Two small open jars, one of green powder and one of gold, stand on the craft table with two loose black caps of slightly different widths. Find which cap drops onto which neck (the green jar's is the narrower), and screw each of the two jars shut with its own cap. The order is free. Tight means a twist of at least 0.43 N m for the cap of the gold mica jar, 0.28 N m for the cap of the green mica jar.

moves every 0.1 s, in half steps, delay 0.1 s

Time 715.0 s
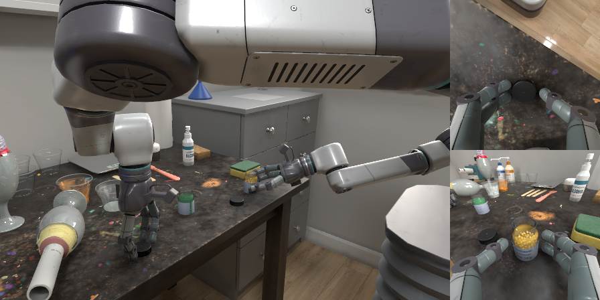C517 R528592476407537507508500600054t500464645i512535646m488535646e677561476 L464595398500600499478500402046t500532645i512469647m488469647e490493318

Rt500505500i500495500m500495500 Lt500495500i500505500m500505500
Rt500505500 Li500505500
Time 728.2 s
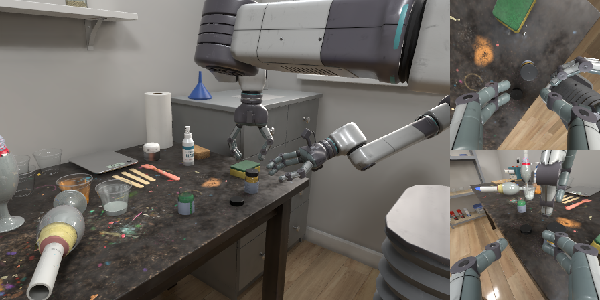C517 R543580463410538479477500597056t500462645i512536646m488536646e688539492 L524569472500600500600500490048t500533645i512468646m488468646e509493380

R486500469501546502500 L497496488500430500500e498492497
R483500464500556500500 L496498486500418500500
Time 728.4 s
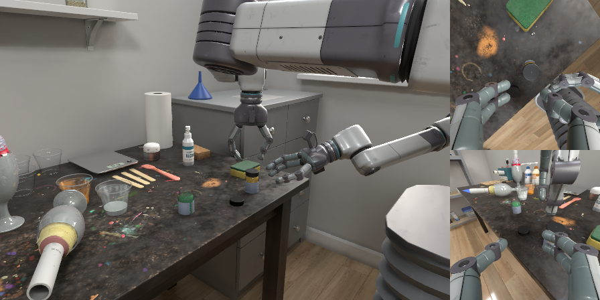C517 R542580461408538493492500600056t500462645i512536646m488536646e689551482 L524569471500600500599500514048t500533645i512468646m488468646e508492379

R480500463500562500500 L493496485501406502500
R479500466501556502500i500500501e454604348 L493496485501400502500
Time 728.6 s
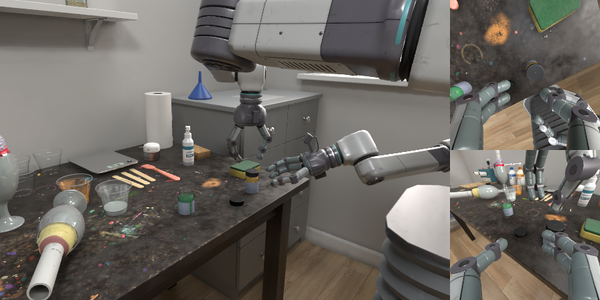C517 R540580458408538513514500599056t500462645i512536646m488536646e687565466 L523568470500600500589500545048t500533645i512468646m488468646e508491378

R484500470500544500500e455568383 L492496484500394500500
R490496480500528500500 L493496485500394500500
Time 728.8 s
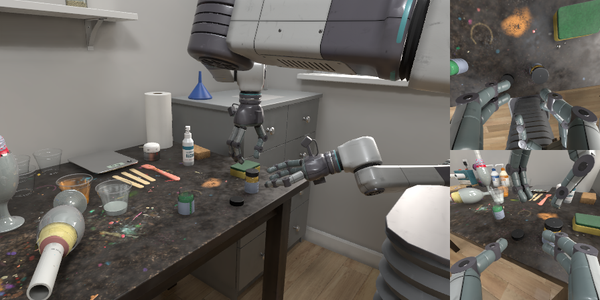C517 R538580456411538526528500596056t500462645i512536646m488536646e684570458 L522568469500600500573500569048t500533645i512468646m488468646e507491378

L494496487500396500500
R500498496501504502500 L494496487500394500500
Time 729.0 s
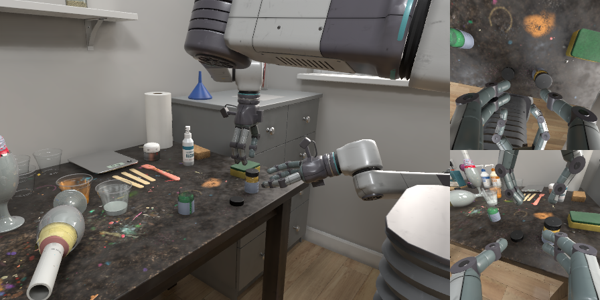C517 R538580455414538533536500593056t500462645i512536647m488536646e681574450 L521568467500600500542500591048t500533645i512468646m488468646e507490377

L493494485500394500500
L495494484500394500500e496486493
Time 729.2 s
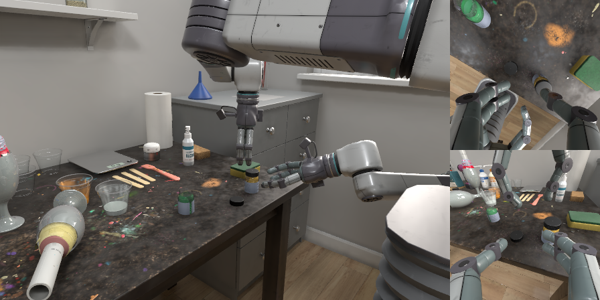C517 R538580455414537534536500593056t500462645i512536647m488536646e680575448 L520568466500600500496500600048t500533645i512468646m488468646e505489375

L495496484500394500500
R501498497 L493496485500396500500
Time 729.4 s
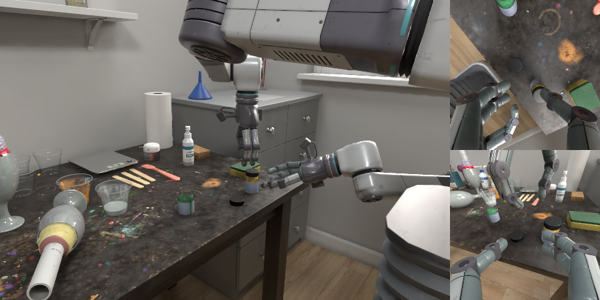C517 R538580454414537534536500593056t500462645i512536647m488536646e680575448 L520568465500600500468500595048t500533645i512468646m488468646e505487374

L493496485500394500500
L493496485500394500500
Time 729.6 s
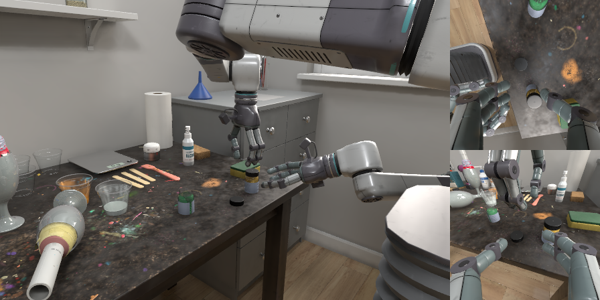C517 R538580454413537533536500593056t500462645i512536647m488536646e680575448 L519568463500600500435500576048t500533645i512468646m488468646e504486373

L493500485500396500500
L492508484500400500500
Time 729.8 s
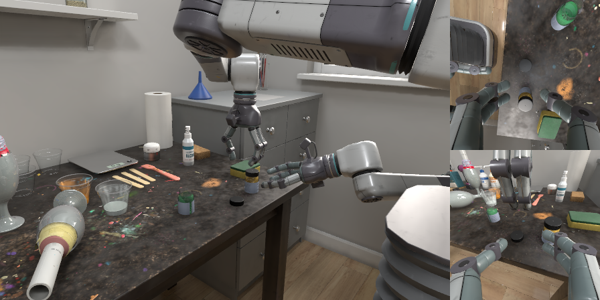C517 R538580454413537533536500593056t500462645i512536647m488536646e680575448 L518568462500600500411500546048t500533645i512468646m488468646e504485372

L493522481500404500500
L492534479500410500500e497502495
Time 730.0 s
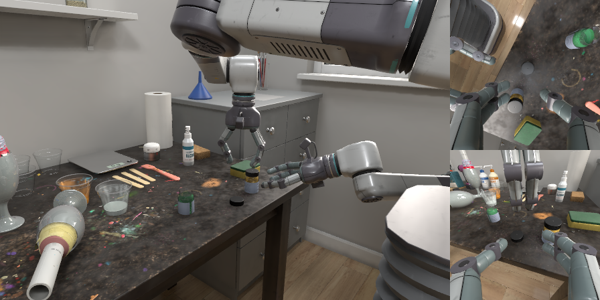C517 R538580454413537533536500593056t500462645i512536647m488536646e680575448 L518569460500600500401500512048t500533645i512468646m488468646e503485371

L493542481500418500500
L492540484500428500500
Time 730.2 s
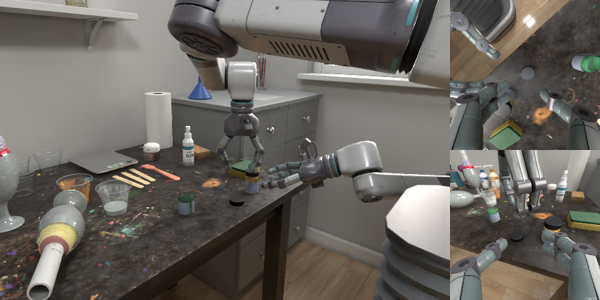C517 R538580454413537533536500593056t500462645i512536647m488536646e680575448 L517574458500600500402500480048t500533645i512468646m488468646e503485370

L494532487500448500500
L497518490500468500500
